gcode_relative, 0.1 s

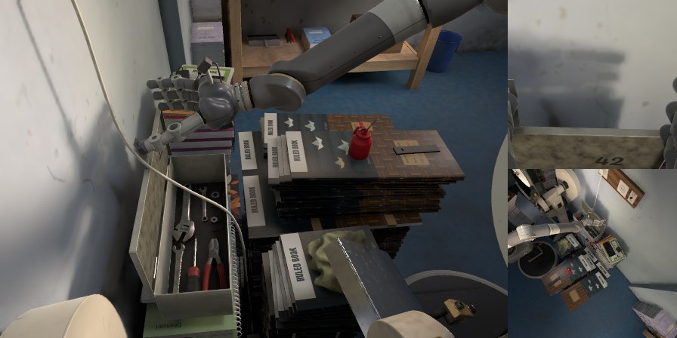R 309 873 991, 3 97 -23, 100 -3 0, 152, tips 0 -92 176, 30 91 178, 0 91 178, -30 90 178. Camera -309 726 1421, 72 -7 -69, -9 -100 0

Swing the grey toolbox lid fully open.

G91 G1 X0.8 Y11.7 Z0.1 A0.6 B-0.1 C0.0 S152.3
